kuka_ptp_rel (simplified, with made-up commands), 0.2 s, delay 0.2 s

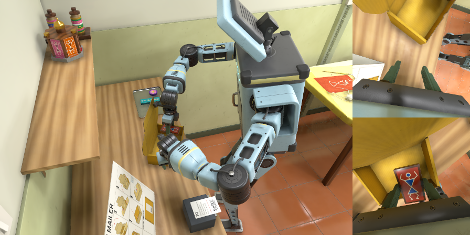R joints 95 4 -102 84 85 -77 93, 425 41 124, 0 -1 -100, -20 -98 1, 58. L joints 87 68 -92 114 91 -68 -28, 390 296 144, -1 -26 -96, -95 -31 9, 55. Torso joints 505. Base. Camera 297 1010 1095, 7 -74 -67, -100 -9 0

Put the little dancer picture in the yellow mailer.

R: PTP_REL {A1 -2.96, A2 -7.62, A3 -0.24, A4 -12.81, A5 0.22, A6 0.45, A7 -7.23}
R: GRIP(55.6)
